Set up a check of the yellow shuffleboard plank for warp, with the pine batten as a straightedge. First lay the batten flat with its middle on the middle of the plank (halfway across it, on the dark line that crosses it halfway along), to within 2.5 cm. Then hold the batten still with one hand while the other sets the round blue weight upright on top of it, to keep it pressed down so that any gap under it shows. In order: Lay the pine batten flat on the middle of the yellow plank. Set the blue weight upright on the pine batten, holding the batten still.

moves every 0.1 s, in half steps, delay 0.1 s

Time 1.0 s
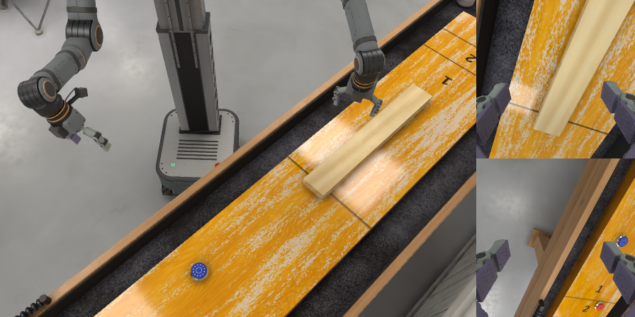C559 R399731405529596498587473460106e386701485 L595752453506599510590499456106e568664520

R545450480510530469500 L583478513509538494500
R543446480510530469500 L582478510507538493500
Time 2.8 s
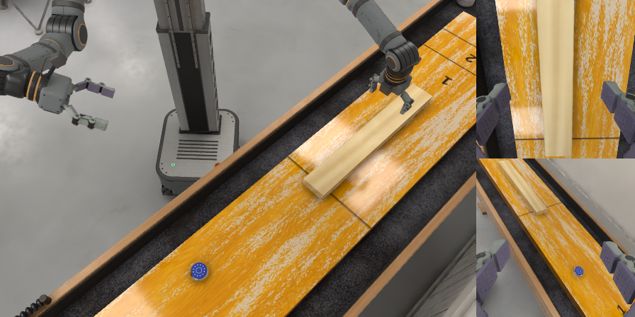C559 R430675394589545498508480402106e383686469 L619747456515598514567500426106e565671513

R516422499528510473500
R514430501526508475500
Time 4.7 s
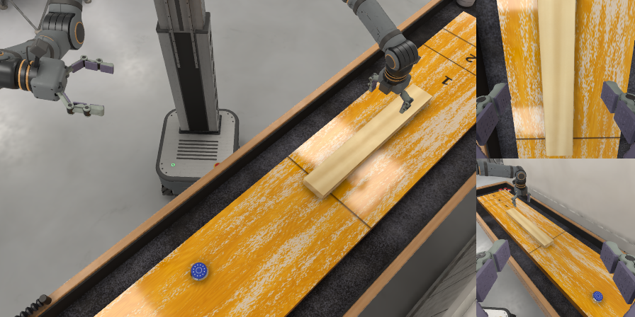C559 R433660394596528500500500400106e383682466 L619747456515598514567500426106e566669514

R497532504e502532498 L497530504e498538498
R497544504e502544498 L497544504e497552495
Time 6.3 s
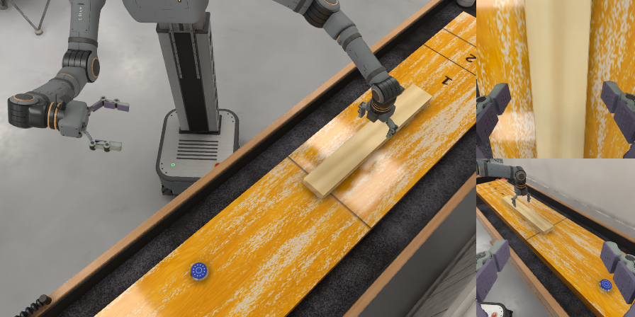C559 R433695394596528500500500400106e383716466 L619782456515598514567500426106e565704513

hold
hold
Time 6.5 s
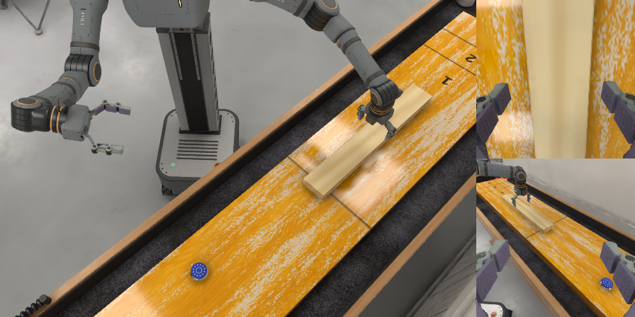C559 R433698394596528500500500400106e382720466 L618785456515598514567500426106e566707514

R497498504
hold
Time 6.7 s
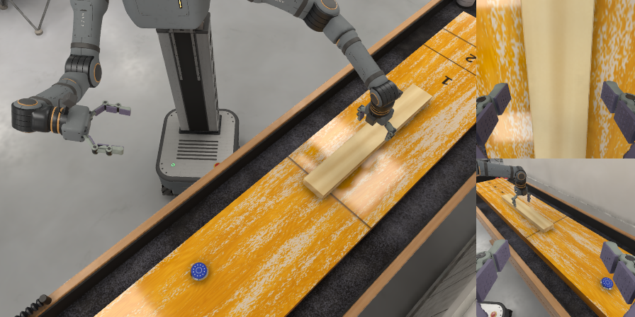C559 R433698394596528500500500400106e382720466 L619785456515598514567500426106e566707514

hold
L498516500
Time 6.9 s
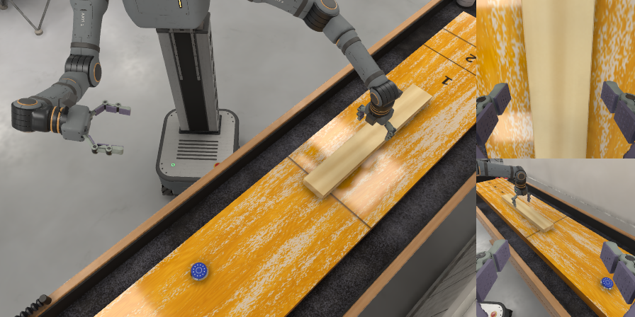C559 R433698394596528500500500400106e382720466 L619785456515598514567500426106e566708514

L500534498
L498548498
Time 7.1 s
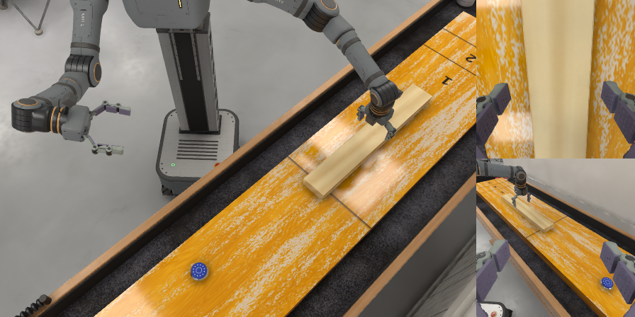C559 R433698394596528500500500400106e383720466 L619786456515598514567500426106e565708513

L498548500
L496540501498500498500
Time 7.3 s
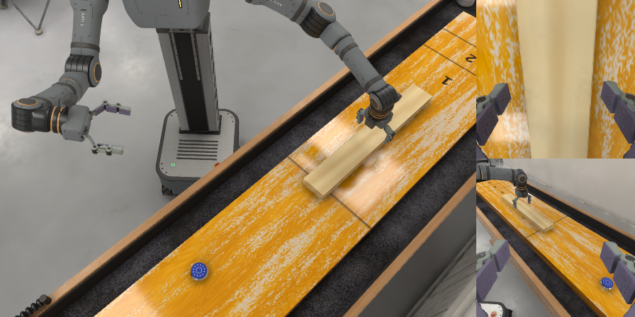C559 R433698394596528500500500400106e383720466 L619790456515598514567501426106e563713511

L495528503
L497514504
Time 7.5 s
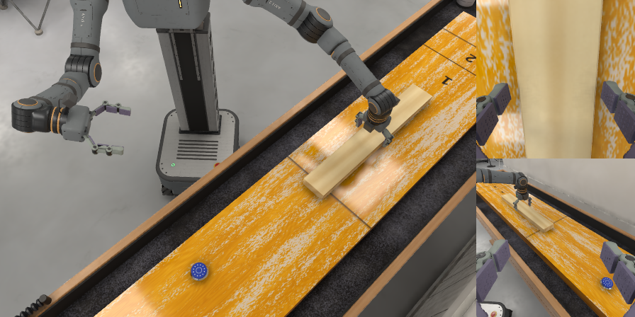C559 R433698394596528500500500400106e383720466 L619795456515598514567500426106e561715509

hold
hold
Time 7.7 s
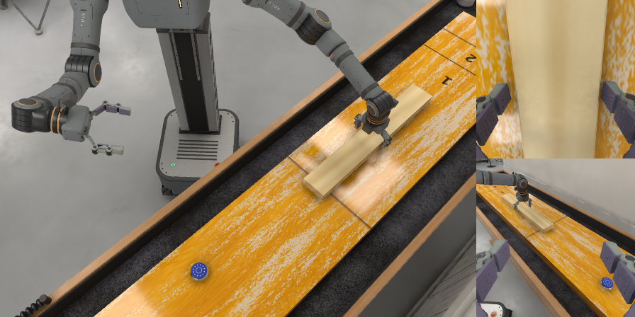C559 R433698394596528500500500400106e383720466 L619797456515598514567500426106e560716508

L498496502500500500460
L498496502500500500460
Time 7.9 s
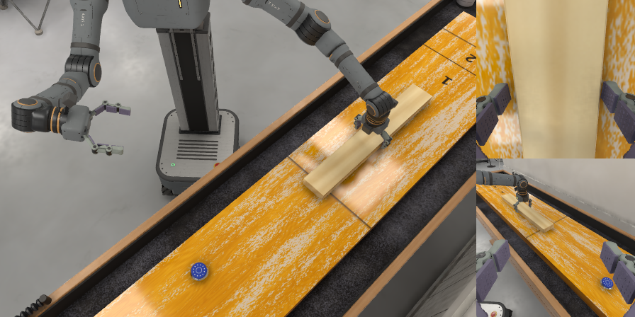C559 R433698394596528500500500400106e383720466 L619797456516598514567500426106e560717508

L497496504500500500460
hold
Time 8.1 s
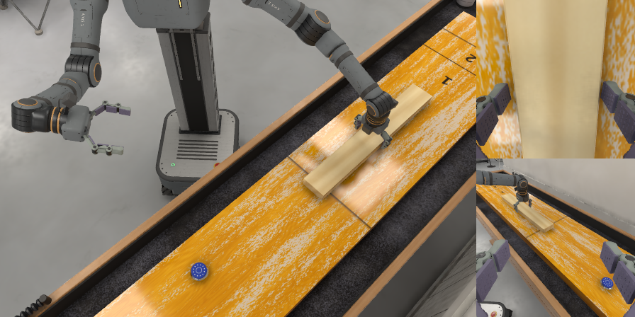C559 R433698394596528500500500400106e382720466 L619797456515598514567500426105e560717508

L497496504500500500460
L497498505500500500460
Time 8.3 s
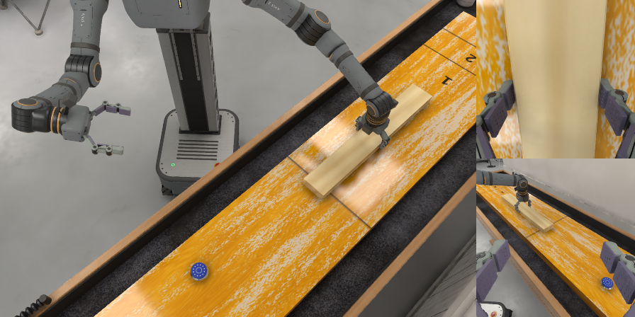C559 R433698394596528500500500400106e382720466 L619797455516598513567499426090e560716508

L497498505500500500490
L497498505500500500490
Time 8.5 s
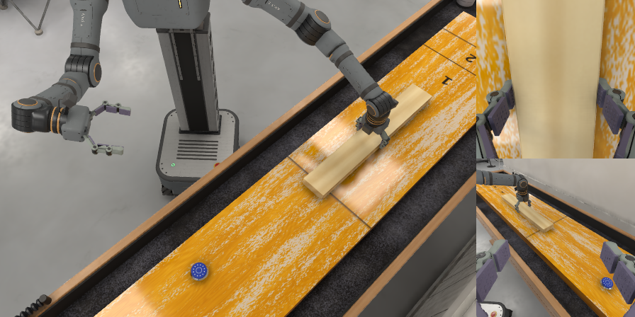C559 R433698394596528500500500400106e383720466 L619797455516598513567499426089e560716508

L497498505500500500490
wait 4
L497486505
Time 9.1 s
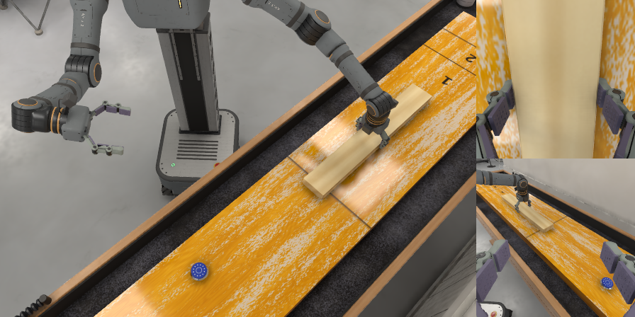C559 R433698394596528500500500400106e383720466 L619797455516598513567499426089e560716508

L495472505
L496456501
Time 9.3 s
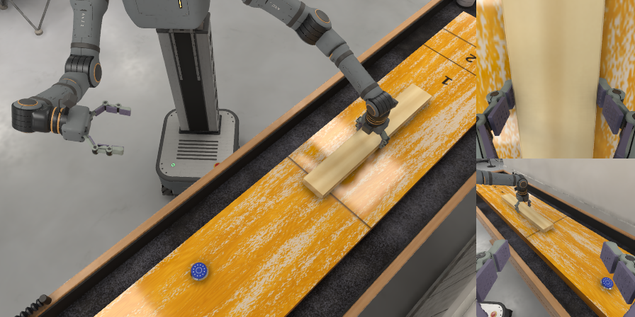C559 R433698394596528500500500400106e383720466 L619797456516598514567499426089e560716509

L491446494
L481442484500504500500
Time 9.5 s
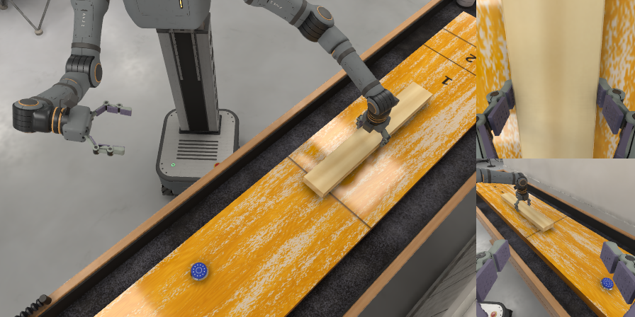C559 R434698394596528500500500400106e382720466 L619793456515598514567500426089e562715511

R495498503 L469450473500506500500
L454462456500510500500
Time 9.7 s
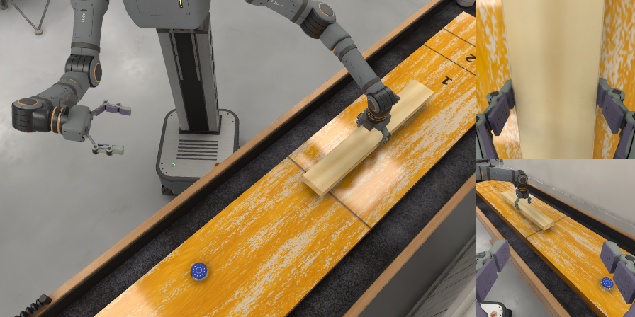C559 R433698394596528500500500400106e382720466 L617789454516598514567500425089e563712512

L442476444500512500500
L432486431500514502500
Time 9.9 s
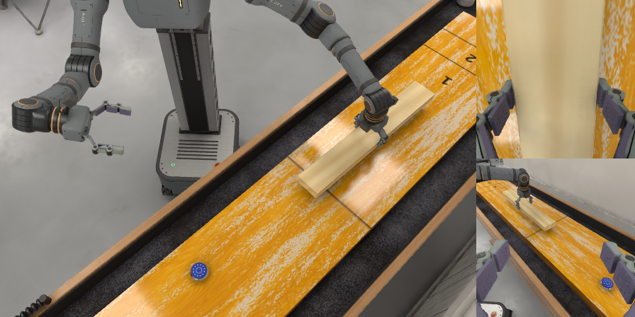C559 R433698394596528500500500400106e382720466 L613786449517598514564500423089e563712511

R495498503 L429490427498514502500
L425490424498514502500
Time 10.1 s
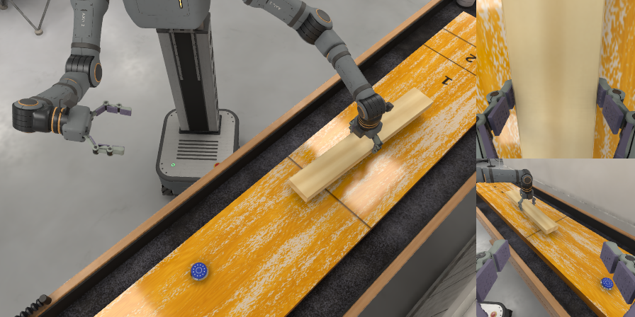C559 R434698393596528500500500400106e383720466 L607786443517598514561501420089e561715508

L425490424498514502500
L425492424498516502500
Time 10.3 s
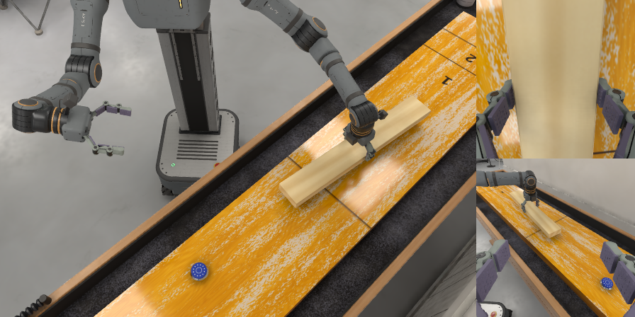C559 R433698393596528500500500400106e383720466 L600786435518598513557500418089e557719504

L425492424498516502500
L424492423498516502500
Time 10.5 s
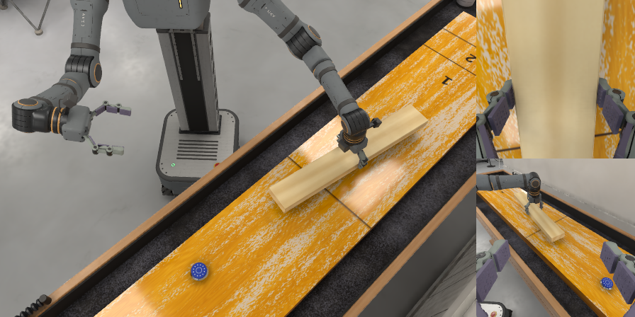C559 R433698393596528500500500400106e383720466 L594786428518598512552500415089e553723498

L425490424498514502500
L425492426498514502500
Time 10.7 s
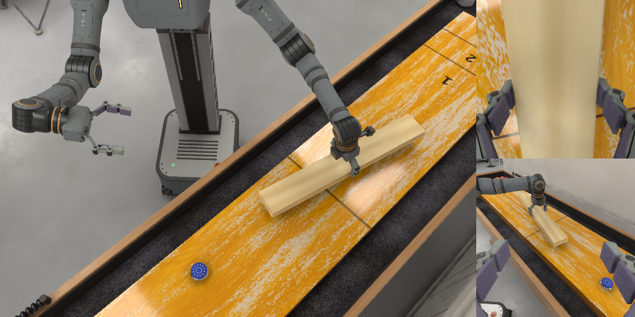C559 R433698393596528500500500400106e383720466 L587786421519598511548500412089e548725493

L428494431498512502500
L437500438498512502500
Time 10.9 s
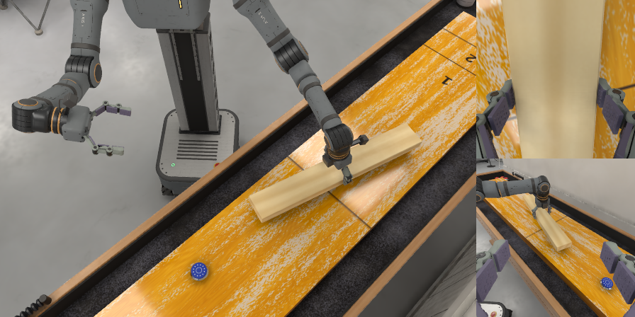C559 R433698393596528500500500400106e383720466 L581786414519598510544500410089e542726486

L449508451498510502500
L464518466
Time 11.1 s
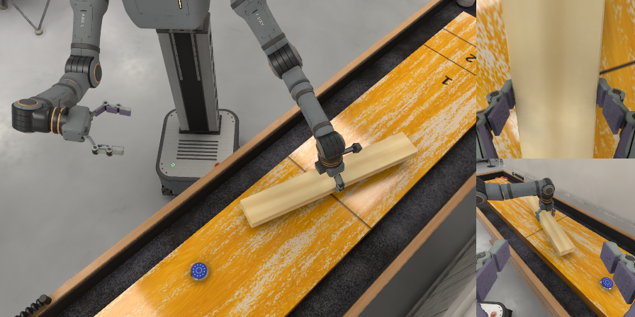C559 R433698393596528500500500400106e383720466 L575787408519598509541500409089e537726481

L477526481498504502500
L489526494
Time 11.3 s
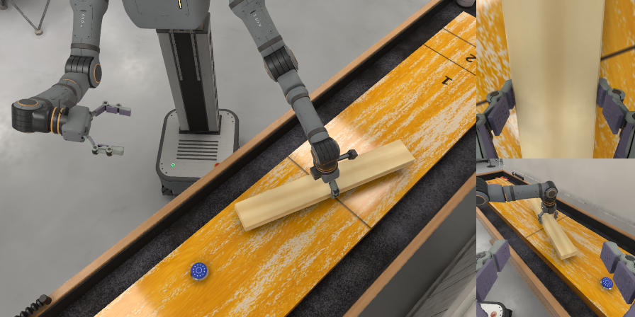C559 R433698393596528500500500400106e383720466 L572790404519598509539500408089e534725477

L494524501
L495518503
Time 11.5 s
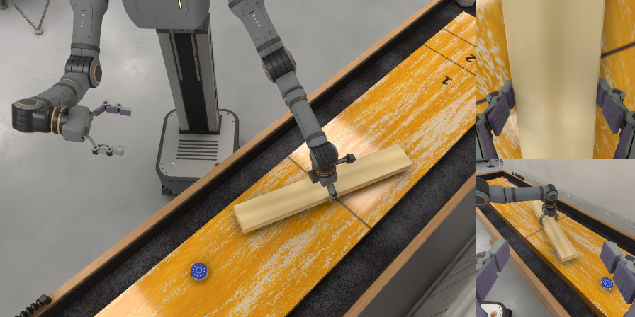C559 R433698393596528500500500400106e383720466 L571794404519598508538500408089e532725475

L495516503498500498516
hold
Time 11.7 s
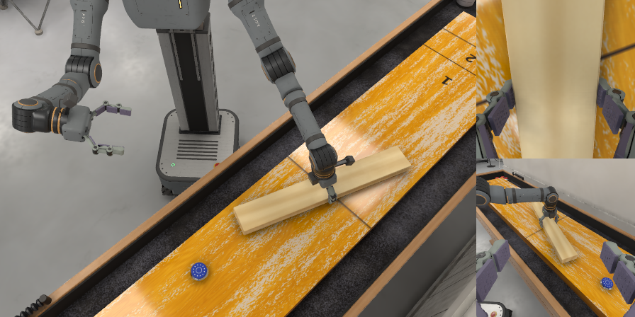C559 R433698393596528500500500400106e383720466 L571796404519598508538500408089e531724474

L497500505
L497500505
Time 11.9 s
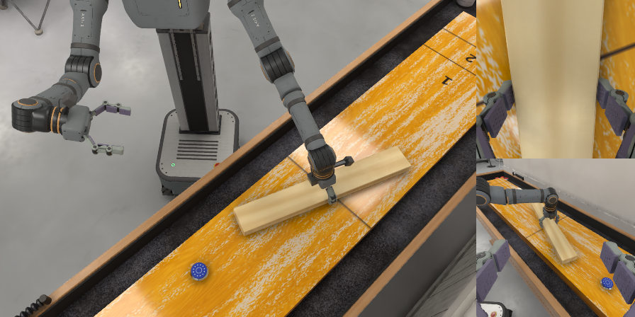C559 R433698394596528500500500400106e383720466 L571796403520598507538499408098e531724474

hold
hold
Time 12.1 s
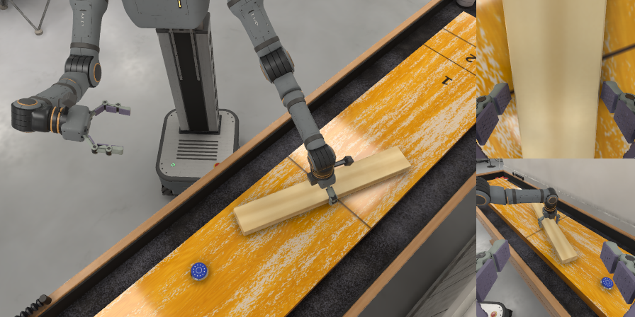C559 R433698394596528500500500400106e383720466 L571797404520598507538499408105e531724474

hold
hold
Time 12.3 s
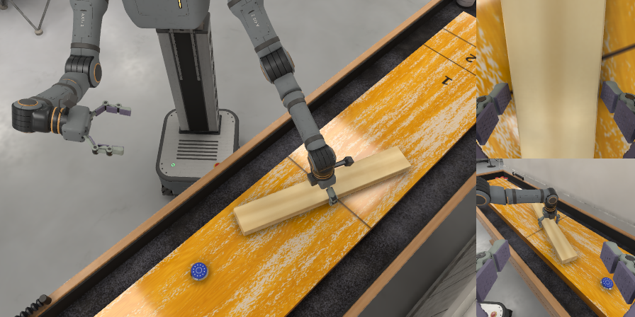C559 R433698394596528500500500400106e383720466 L571797403519598507538499408105e531724474

L495470503
L492442500500498502479
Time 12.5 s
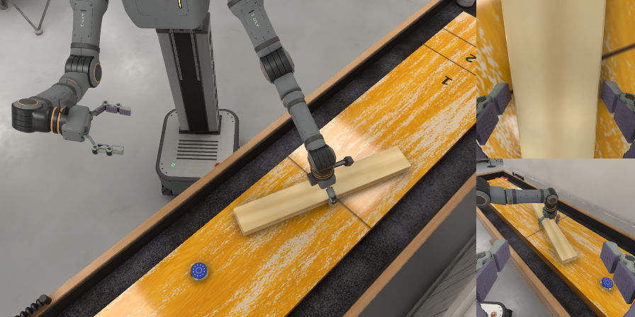C559 R433698394596528500500500400106e383720466 L571797404519598507538499408105e531724474

L478422489495494503500
L460420478491488506500
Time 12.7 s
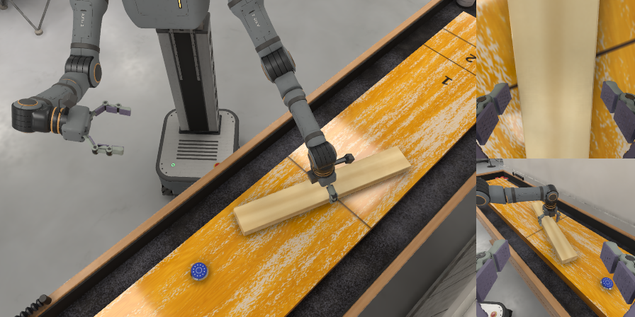C559 R433698394596528500500500400106e383720466 L570791403519598507539499408105e532725475

L436424463486482509500
L418430449483476513500
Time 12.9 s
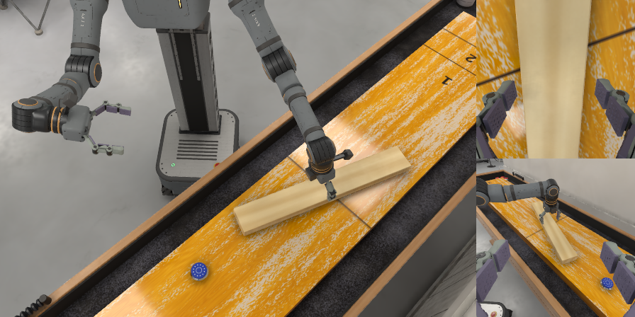C559 R433698394596528500500500400106e383720466 L566784400517598504542497409089e532725476

L405432442481472515500
L402432440481472515500
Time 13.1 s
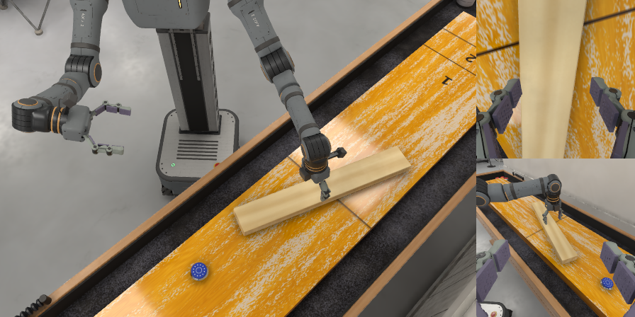C559 R433698394596528500500500400106e383720466 L559778395513599500550493413084e531725475

L402432442479472514500
L402432442476472516500
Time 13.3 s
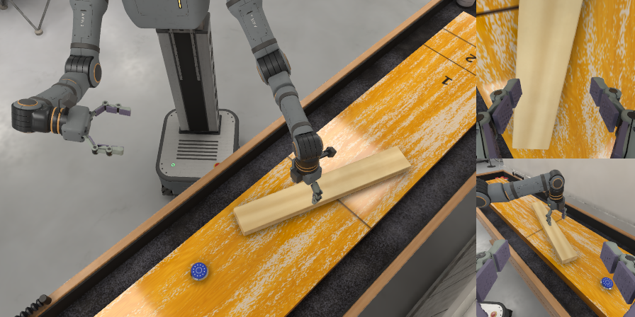C559 R433698394596528500500500400106e383720466 L550772389509599494558491419084e528725473

L401432443476470516500
L403432444476470516500
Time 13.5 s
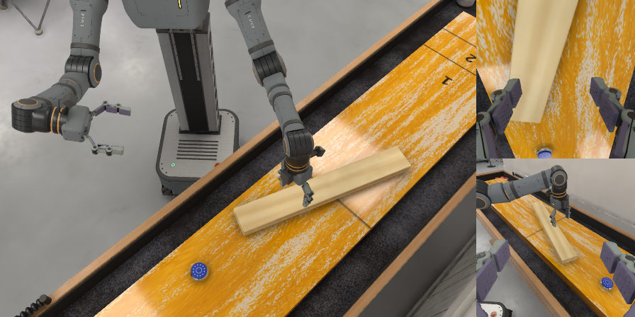C559 R433698394596528500500500400106e383720466 L541766384505599487566487426084e525724471

L403432444476472516500
L401434443476472516500
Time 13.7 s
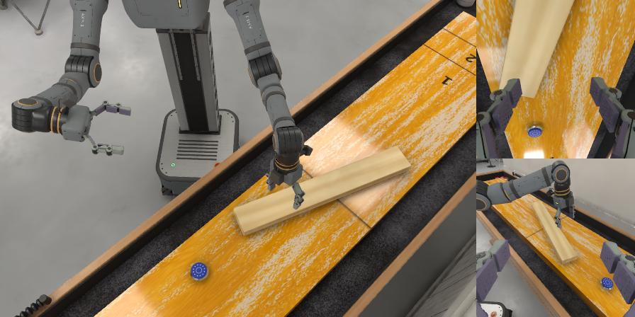C559 R433698394596528500500500400106e383720466 L532760378502598481573486433084e521724469

L401432443476474516500
L401432445476474518500
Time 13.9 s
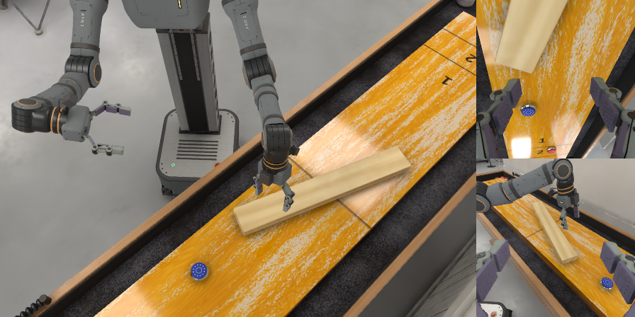C559 R433698394596528500500500400106e383720466 L523754373499596473580485441084e517723466

L403430446474472517500
L402430448474472517500
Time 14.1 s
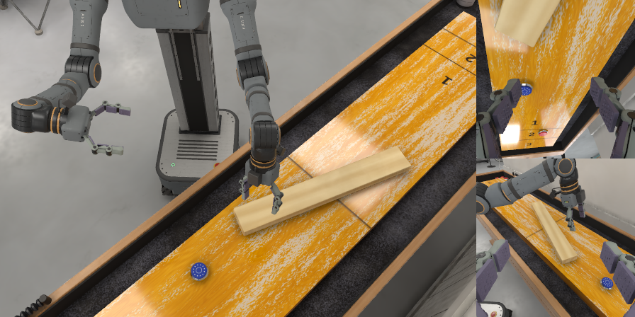C559 R433698394596528500500500400106e383720466 L514748368496594466585485450084e512722464

L403430446475472515500
L402430448476472516500
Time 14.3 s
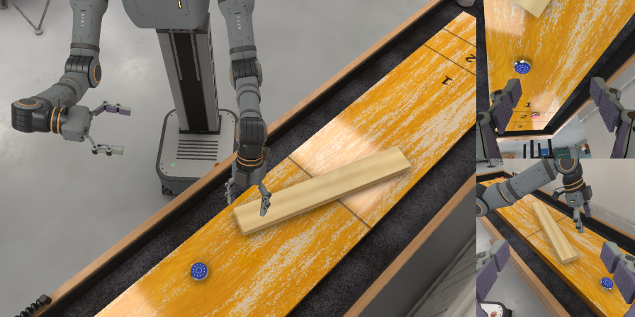C559 R433698394596528500500500400106e383720466 L505741362495591458590486459084e507721462

L402430448474472517500
L404428448474472517500
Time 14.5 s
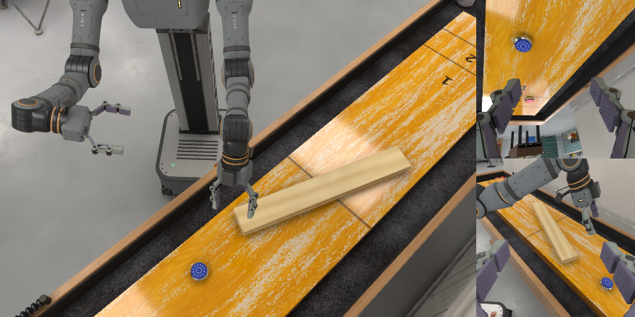C559 R433698394596528500500500400106e383720466 L496735357495587451594488469084e501719460

L404428450474472517500
L405428453474472517500
